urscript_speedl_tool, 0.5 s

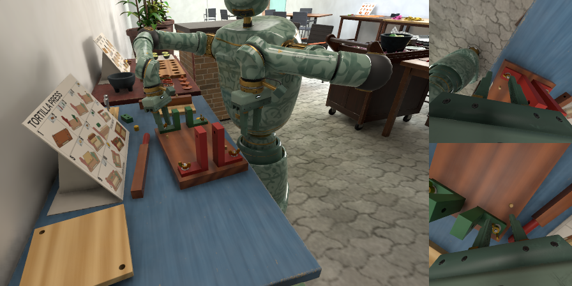R -202 411 840, 16 99 -6, -37 0 -93, 38. L 96 340 651, 0 100 0, -81 0 -58, 36. Base. Camera 483, -2 51 86, 100 3 0

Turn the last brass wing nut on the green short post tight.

speedl(in_tool([-0.078, 0.034, -0.013, 0.00, 0.00, 0.00]), a=5) # right
rq_move(167) # right
speedl(in_tool([0.000, 0.000, 0.000, 0.00, 0.00, 0.00]), a=5) # left
rq_move(172) # left
set_base([0.000, 0.000, 0.000])
